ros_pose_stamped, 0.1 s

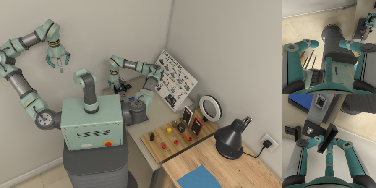R 484 -124 162, -2 6 -100, -25 97 6, 11, tips 0 -23 147, 7 6 146, -6 6 147. L 364 171 490, -1 0 -100, 69 -72 -1, 59, tips 0 38 139, 32 -19 139, -32 -19 139. Base. Camera -661 -75 1340, 67 -15 -73, -16 -99 6
right_pose: {position: {x: 0.4844, y: -0.1240, z: 0.1625}, orientation: {x: 0.125, y: -0.992, z: -0.031, w: 0.008}}
right_gripper: {position: 0.0113}
right_thumb: {thumb_x: 0.0000, thumb_y: -0.0233, thumb_z: 0.1472}
right_index: {index_x: 0.0066, index_y: 0.0062, index_z: 0.1463}
right_middle: {middle_x: -0.0060, middle_y: 0.0061, middle_z: 0.1468}
left_pose: {position: {x: 0.3636, y: 0.1706, z: 0.4898}, orientation: {x: -0.928, y: -0.372, z: 0.005, w: 0.001}}
left_gripper: {position: 0.0590}
left_thumb: {thumb_x: 0.0000, thumb_y: 0.0376, thumb_z: 0.1394}
left_index: {index_x: 0.0322, index_y: -0.0193, index_z: 0.1386}
left_middle: {middle_x: -0.0322, middle_y: -0.0190, middle_z: 0.1394}
base: {forward: 0.0000, left: 0.0000, turn_left: 0.000}

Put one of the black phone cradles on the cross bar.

right_gripper: {position: 0.0142}
right_thumb: {thumb_x: 0.0000, thumb_y: -0.0260, thumb_z: 0.1472}
right_index: {index_x: 0.0081, index_y: 0.0072, index_z: 0.1463}
right_middle: {middle_x: -0.0075, middle_y: 0.0072, middle_z: 0.1468}
left_gripper: {position: 0.0593}
left_thumb: {thumb_x: 0.0000, thumb_y: 0.0377, thumb_z: 0.1396}
left_index: {index_x: 0.0325, index_y: -0.0194, index_z: 0.1387}
left_middle: {middle_x: -0.0320, middle_y: -0.0192, middle_z: 0.1395}
